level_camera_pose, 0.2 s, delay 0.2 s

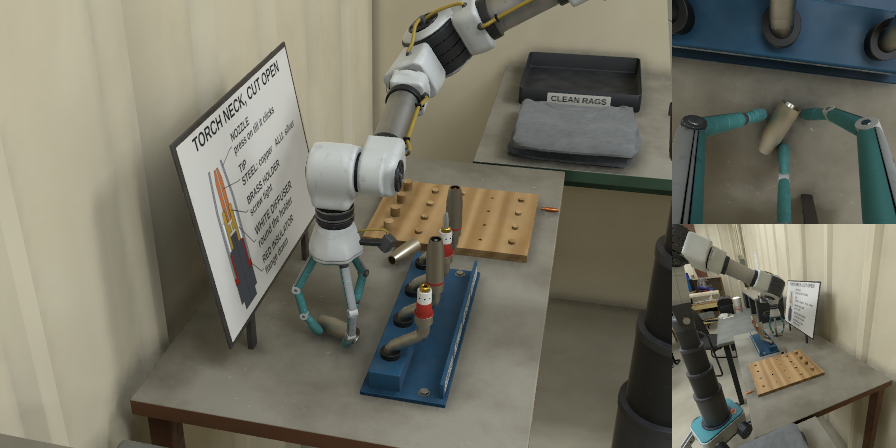R -17 851 1195, 0 100 0, -63 0 -78, 51, tips 0 -32 199, 27 16 200, -28 16 199. Base. Camera 869, -1 48 88, 100 2 0
R496713549500600500437500422051t500500500i500500500m500500500 B500500500

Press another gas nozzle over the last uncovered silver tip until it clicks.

R496713549500600500437500422044t500504500i495497500m504498500
